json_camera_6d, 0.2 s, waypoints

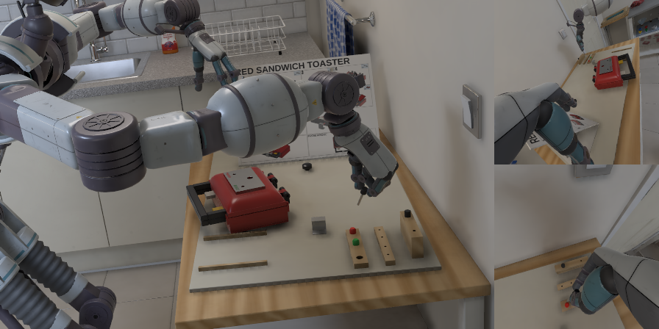R 254 48 1508, -4 62 78, 74 55 -39, 0, tips 21 43 153, 24 70 155, 9 56 78. L -97 -227 2084, 12 93 36, -73 -16 67, 115, tips 22 10 153, 30 -125 155, 6 -126 155. Base. Camera 754, -11 -93 -35
{"right": {"position": [0.254, 0.048, 1.508], "rotation": [0.671, -0.563, 0.482, 0.740, 0.547, -0.391], "gripper": 0.000, "thumb": [0.021, 0.043, 0.153], "index": [0.024, 0.070, 0.155], "middle": [0.009, 0.056, 0.078]}, "left": {"position": [-0.097, -0.227, 2.084], "rotation": [-0.678, 0.337, -0.654, -0.726, -0.164, 0.668], "gripper": 0.115, "thumb": [0.022, 0.010, 0.153], "index": [0.030, -0.125, 0.155], "middle": [0.006, -0.126, 0.155]}, "base": [0.000, 0.000, 0.000]}

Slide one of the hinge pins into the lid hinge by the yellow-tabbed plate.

{"right": {"position": [0.233, 0.046, 1.522], "rotation": [0.726, -0.557, 0.402, 0.681, 0.664, -0.309], "gripper": 0.001, "thumb": [0.025, 0.058, 0.148], "index": [0.027, 0.054, 0.149], "middle": [0.009, 0.056, 0.078]}, "left": {"position": [-0.097, -0.227, 2.084], "rotation": [-0.678, 0.337, -0.654, -0.726, -0.164, 0.668], "gripper": 0.115, "thumb": [0.022, 0.010, 0.153], "index": [0.030, -0.125, 0.155], "middle": [0.006, -0.126, 0.155]}, "base": [0.000, 0.000, 0.000]}
